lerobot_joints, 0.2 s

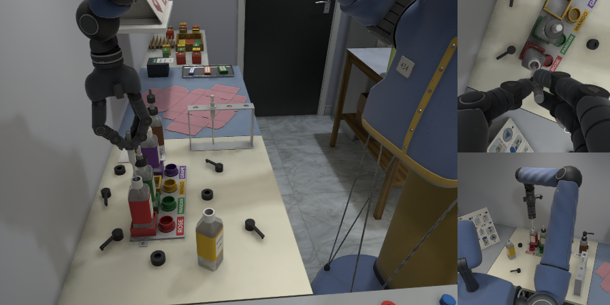R joints 123 9 -130 77 -66 41 -39, 893 -33 297, -4 -1 -100, -97 -23 4, 0, tips 0 -12 177, 15 9 178, -15 12 178. Torso joints 690. Base. Camera 848 684 710, -22 -80 -55, -96 26 0
{"j1.pos": 122.8, "j2.pos": 8.7, "j3.pos": -129.5, "j4.pos": 76.8, "j5.pos": -65.9, "j6.pos": 40.5, "j7.pos": -38.9, "grip.pos": 0, "thumb_x.pos": 0.0, "thumb_y.pos": -12.5, "thumb_z.pos": 176.9, "index_x.pos": 15.2, "index_y.pos": 8.7, "index_z.pos": 178.5, "middle_x.pos": -15.2, "middle_y.pos": 12.3, "middle_z.pos": 178.2, "t1.pos": 689.5, "forward.pos": 0.0, "left.pos": 0.0, "turn_left.pos": 0.0}

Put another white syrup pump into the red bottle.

{"j1.pos": 119.9, "j2.pos": 9.8, "j3.pos": -127.8, "j4.pos": 77.5, "j5.pos": -66.2, "j6.pos": 37.1, "j7.pos": -38.2, "grip.pos": 0, "thumb_x.pos": 0.0, "thumb_y.pos": -9.2, "thumb_z.pos": 175.8, "index_x.pos": 15.2, "index_y.pos": 5.9, "index_z.pos": 177.5, "middle_x.pos": -15.2, "middle_y.pos": 10.0, "middle_z.pos": 177.3, "t1.pos": 688.7, "forward.pos": -0.1, "left.pos": -0.1, "turn_left.pos": 0.0}
